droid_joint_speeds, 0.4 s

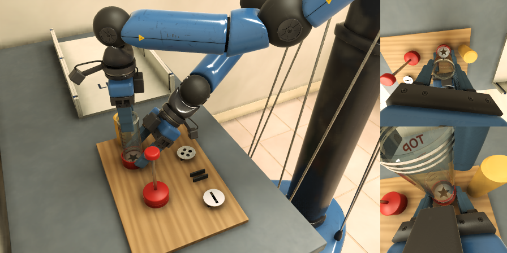R joints -25 0 73 -38 -32 51, 545 -82 34, 76 -1 -66, -2 -100 0, 59. L joints -32 36 56 0 -92 -168, 555 -82 155, 0 1 -100, -35 -94 0, 49. Torso joints 831. Base. Camera 715 517 642, -37 -67 -65, -88 48 1

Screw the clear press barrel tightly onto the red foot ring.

[0.00, 0.00, 0.00, 0.00, 0.00, 0.00, 0.49, 0.00, -0.01, 0.02, 0.00, -0.02, -0.01, 0.35, 0.000, 0.000, 0.000, 0.000]
